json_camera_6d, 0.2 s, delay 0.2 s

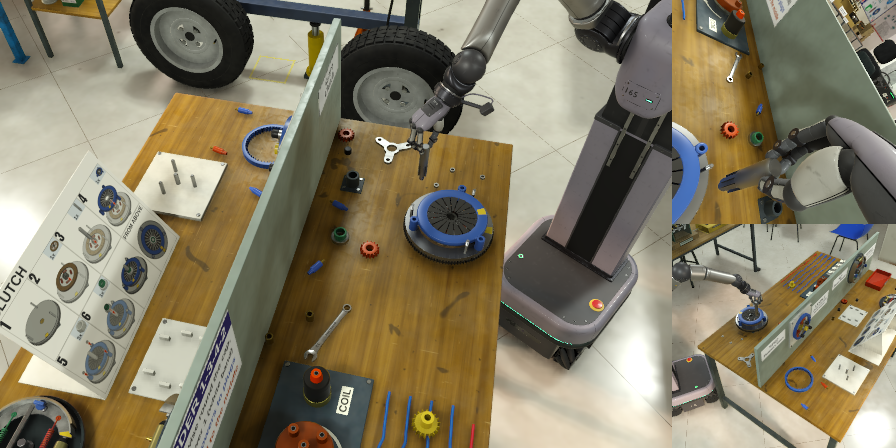R 199 -176 1421, 0 63 77, -89 36 -29, 12, tips 13 25 104, 22 51 106, 6 49 105, -8 36 47. Base. Camera 1244, 0 -63 -78
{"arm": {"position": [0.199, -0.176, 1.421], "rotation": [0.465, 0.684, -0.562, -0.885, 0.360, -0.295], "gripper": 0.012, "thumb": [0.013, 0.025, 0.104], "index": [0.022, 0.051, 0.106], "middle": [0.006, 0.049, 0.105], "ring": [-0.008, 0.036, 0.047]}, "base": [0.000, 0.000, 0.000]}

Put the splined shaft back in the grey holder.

{"arm": {"position": [0.151, -0.182, 1.412], "rotation": [0.444, 0.680, -0.584, -0.881, 0.213, -0.422], "gripper": 0.000, "thumb": [0.016, 0.042, 0.098], "index": [0.018, 0.036, 0.101], "middle": [0.005, 0.045, 0.103], "ring": [-0.008, 0.036, 0.047]}, "base": [0.000, 0.000, 0.000]}
